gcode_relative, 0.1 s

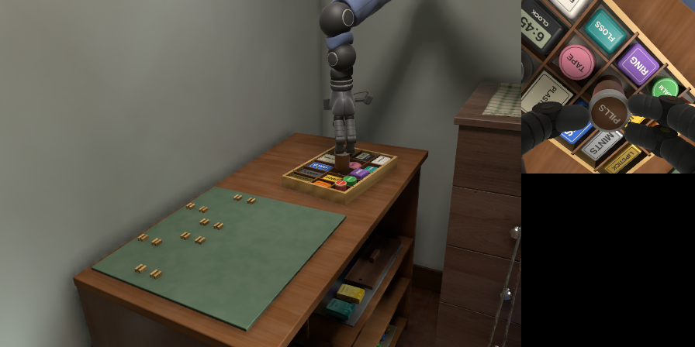R 593 -350 102, -1 -1 -100, -35 94 -1, 33, tips 0 -29 158, 15 27 160, -15 27 160. Camera 321 902 597, 36 -84 -40, -93 -36 -7

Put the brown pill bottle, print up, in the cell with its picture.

G91 G1 X-0.3 Y-1.5 Z-3.4 A0.5 B0.2 C0.0 S18.7
